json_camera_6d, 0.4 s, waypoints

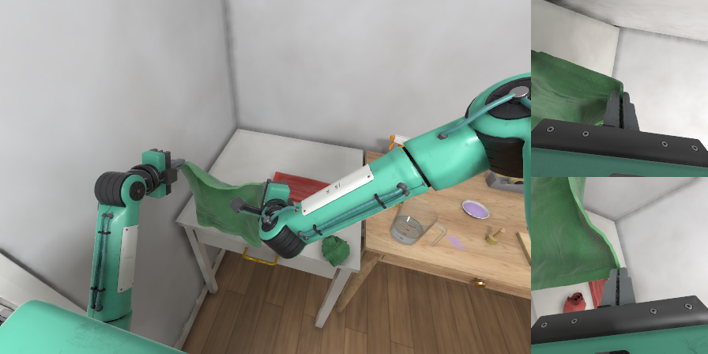R 3 28 667, -15 -39 91, 21 -91 -36, 2. L -242 -37 703, 26 -30 92, 11 -93 -34, 3. Base. Head 16 44. Camera 1587, 0 -72 -70
{"right": {"position": [0.003, 0.028, 0.667], "rotation": [-0.965, -0.140, -0.220, 0.214, -0.909, -0.357], "gripper": 0.002}, "left": {"position": [-0.242, -0.037, 0.703], "rotation": [-0.959, -0.191, 0.210, 0.112, -0.934, -0.339], "gripper": 0.003}, "base": [0.000, 0.000, 0.000], "head": [0.279, 0.767]}

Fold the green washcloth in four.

{"right": {"position": [-0.003, 0.039, 0.667], "rotation": [-0.984, -0.069, -0.162, 0.121, -0.932, -0.341], "gripper": 0.000}, "left": {"position": [-0.253, -0.012, 0.719], "rotation": [-0.960, -0.187, 0.210, 0.109, -0.936, -0.336], "gripper": 0.001}, "base": [0.000, 0.000, 0.000], "head": [0.281, 0.767]}
